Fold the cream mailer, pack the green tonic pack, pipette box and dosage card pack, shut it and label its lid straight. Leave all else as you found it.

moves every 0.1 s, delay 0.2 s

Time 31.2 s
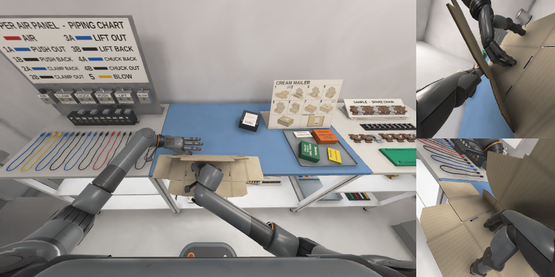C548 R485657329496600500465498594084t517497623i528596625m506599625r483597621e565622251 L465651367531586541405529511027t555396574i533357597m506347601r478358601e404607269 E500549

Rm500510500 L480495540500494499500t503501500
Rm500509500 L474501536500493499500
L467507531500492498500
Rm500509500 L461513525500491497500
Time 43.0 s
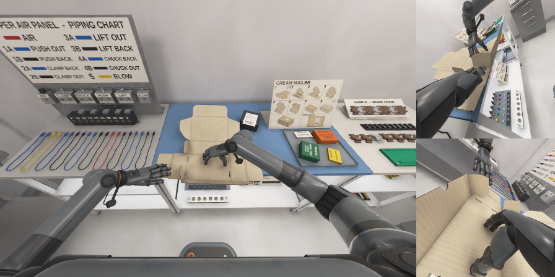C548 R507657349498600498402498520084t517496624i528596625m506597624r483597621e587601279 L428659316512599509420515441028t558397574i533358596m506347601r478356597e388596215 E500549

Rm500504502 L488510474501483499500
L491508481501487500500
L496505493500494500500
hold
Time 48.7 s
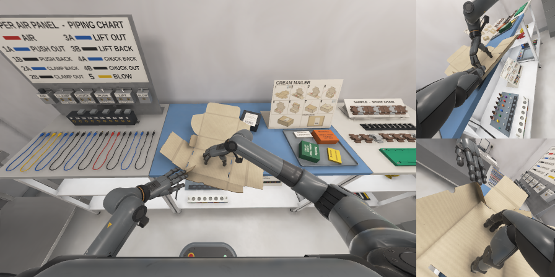C548 R507657349499600497402499520080t517500624i528596625m506596624r483597621e587600279 L455655309512598513435518426026t558397574i533358596m506351606r478356597e409607202 E500549

Rt501507501 Lm500496495
Rt501507501m500503502 Lm500496494
Rt501506501 Lm500496494
Lm500496493
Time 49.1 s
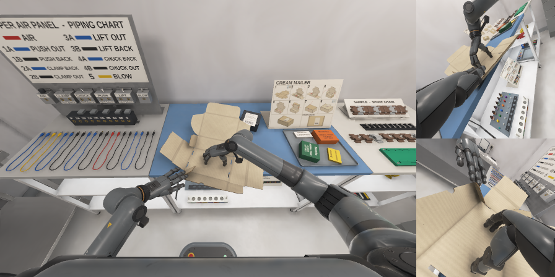C548 R507657349498600498402499520080t517499624i528596625m506595624r483597621e587601279 L455655309512598513435518426025t558397574i533358596m506352607r478356597e409607202 E500549

R501514497498500499500t501506501
Rt501505501m500504501 Lm500498495
Rm500505501 Lm500501498
Lm500500498
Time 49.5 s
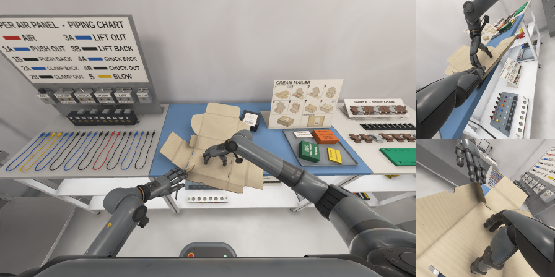C548 R507657349498600498402498520080t517499624i528596625m506595624r483597621e587601279 L455655309512598513435518426027t558397574i533358596m506348602r478356597e409607202 E500549

Rt501504500 L499500502m500500499
Rt501503500 L495487506501503499500
Rm500506501 L489470511503507498500
Rt500502500 L485463522501507499500m500500502
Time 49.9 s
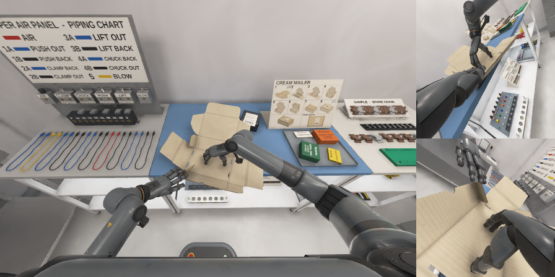C548 R507657349498600498402498520080t517499624i528596625m506596624r483597621e587601279 L455654309512598513435518426027t558397574i533358596m506348598r478356597e407606202 E500549

Rt500501500 L484465532498505501500m500500503
L485468539496503504500m500501504
R500514498t501501500 L487470542495502505500
Rt501500500m500507501 L499474540494497505500m500500501
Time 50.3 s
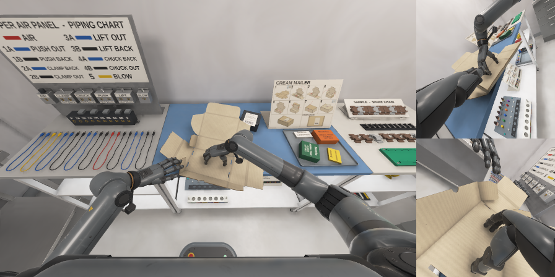C548 R507657349498600498402498520080t517499624i528596625m506596624r483597621e587601279 L450640317514598513429519432028t558397574i533358596m506347600r478356597e397604213 E500549

L515479535493492505500m500499499
Rt500500501m500508501 L529484529493487505500e513511553
L537488524493484504500e522513548
Rm500509501 L543498511496483503500
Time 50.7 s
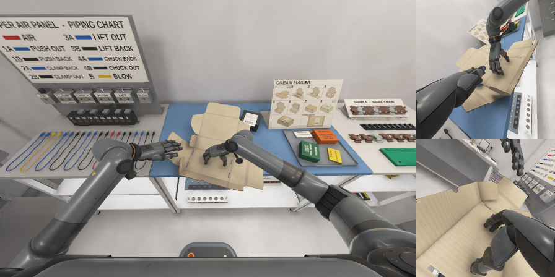C548 R507657349498600498402498520081t517498623i528596625m506595624r483597621e587601279 L451627334504600503433505426028t558397574i533358596m506347602r478356597e395608243 E500549

L546507498499482502500
Rm500510501 L545511491501483500500
Rt500499500 L542511490502484500500
Rm500511500 L527508494501490500500
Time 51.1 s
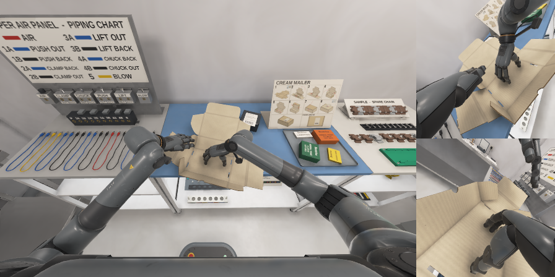C548 R507657349498600498402498520080t517499624i528596625m506595625r483597621e587601279 L470627336500600499454499411028t558397574i533358596m506347601r478356597e407614252 E500549

Rt500498499 L510504499
Rt500497499m500510500
L498501502500500500500
Rt500497499 L499501502
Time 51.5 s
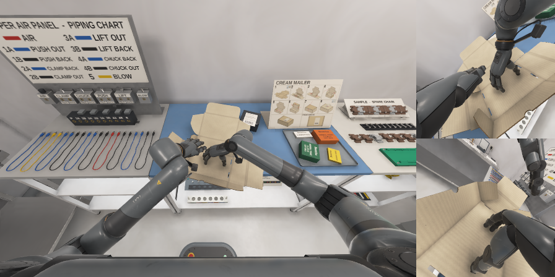C548 R506657349498600498402498520082t517499624i528596625m506598625r483597621e586601279 L479629333500600500466500406028t558397574i533358596m506347601r478356597e412617253 E500549

Rm500508501
hold
Rm500507501 Lt507505503i500503504m500502502
Rt500497500 Lt522526517i499509511m500509509r500503504
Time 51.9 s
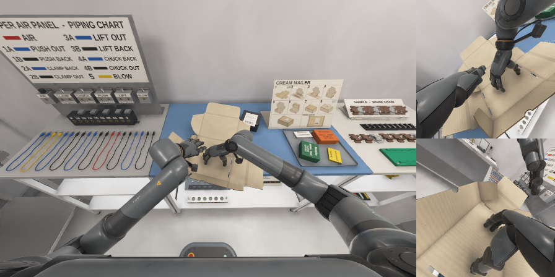C548 R506657349497600498402498520083t517498623i528596625m506598625r483597621e587601279 L479629333500600500466500406028t558397574i533358596m506347601r478356597e412617252 E500549

Lt518556535i497524521m500524518r501511510
Lt488580544i497526520m500532517r503524519
Lt443589532i497525515m500535513r503529518
Rm500507500 Lt443562514i498515507r502522512
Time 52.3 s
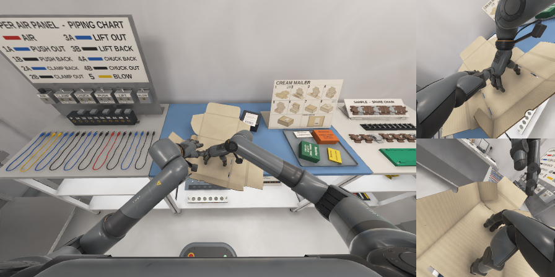C548 R506657349497600498402498520083t517498624i528596625m506597625r483597621e587601279 L479629333500600500466500406049t579435599i531374613m506364616r479364605e412617252 E500549

Lt463531500r501514505
Lt486512497
Lt495505498
hold
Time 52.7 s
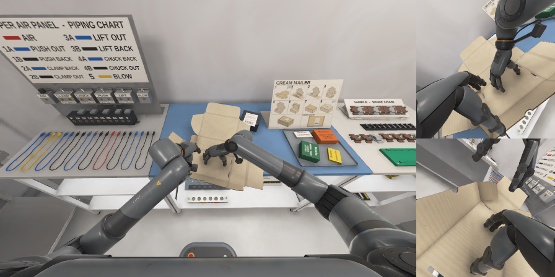C548 R506657349498600498402498520083t517498624i528596625m506597625r483597621e587601279 L479629333500600500466500406096t520509623i529394623m506393625r482392620e412617252 E500549

Lt499497501i500504501m500502500r500503500
Rt500497499m500506500 L501510499502498499500t499492502i499510502m500505500r501506500
L501520494505496498500i499509501m500505500r501506500
Rm500506501 L501525491506496498500t500495500i499506500m500505500r501506500
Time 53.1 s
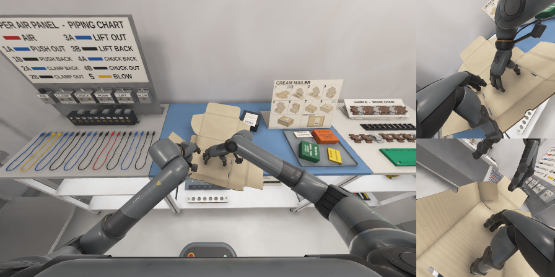C548 R506657349498600498402498520083t517498624i528596625m506597624r483597621e587601279 L479630333500600501466501406096t517511623i529397624m506394625r482395621e412617252 E500549

L501525492505496498500t500496500i500504500m500505500r501506500
L501525495504497499500t500496500i499505500m500505500r501506500
Rt500498500 L500524498504499499500t500495500i499506500m500505500r501506500
L499522500504500499500t500496500i500505500m500505500r501506500
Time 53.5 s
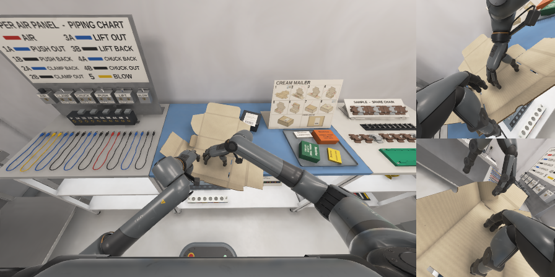C548 R506657349498600498402498520083t517497623i528596625m506597624r483597621e587601279 L480640329503600509472509404082t517503624i528406625m506401625r483403621e411618241 E500549

L500520501504500499500t500496500i499505500m500505500r501506500
Rt501498500 L500513502502500499500t500496500i499505500m500505500r501506500
Rt501499500 L500506502t500496500i500505500m500505500r501506500
Rm500505501 Lt500496500i500505500m500505500r501506500
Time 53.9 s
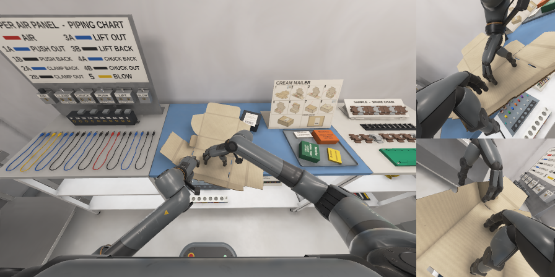C548 R506657349498600498402498520083t517497623i528596625m506597624r483597621e587601279 L480649328504599515472516405069t517497624i527414625m506408624r484412621e411617233 E500549

Lt500496500i500505500m500505500r501505500
Lt500496500i500505500m500505500r500505500
Lt500496500i500505500m500505500r500505500
L500500503t500496500i500505500m500505500r500505500
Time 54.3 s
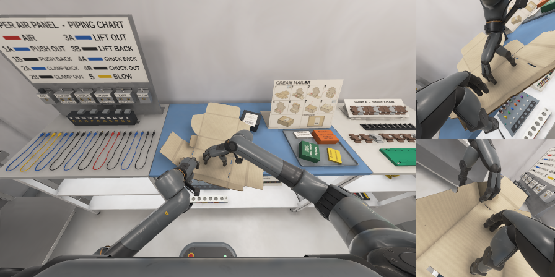C548 R506657349498600498402498520083t517498624i528596625m506597624r483597621e587601279 L480649328504599515473516405058t517492624i527420625m506414625r484419621e410617233 E500549

L501500504t500496500i500505500m500505500r500505500
L501500505t500496500i500505500m500505500r500504500
Rt500499501 L501501505501500500500t500496500i500505500m500505500r500504500
L500501504t500495500i500505500m500505500r500504500
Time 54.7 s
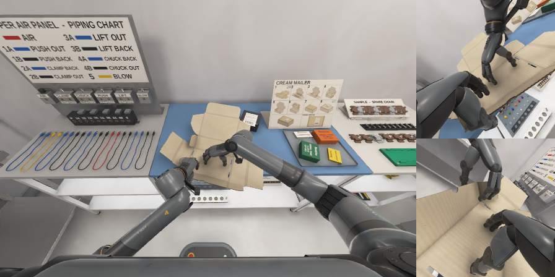C548 R506657349498600498402498520083t517498624i528596625m506597624r483597621e587601279 L480649329504599515473516405047t517488624i526427625m506421625r485425621e411617234 E500549

L500501504t500495500i500505500m500505500r500504500
Rm500505501 L501501504t500495500i500505500m500505500r500504500
Rt500498499 L501501505t500495500i500505500m500505500r500504500
L501501505t500495500i500505500m500505500r500504500
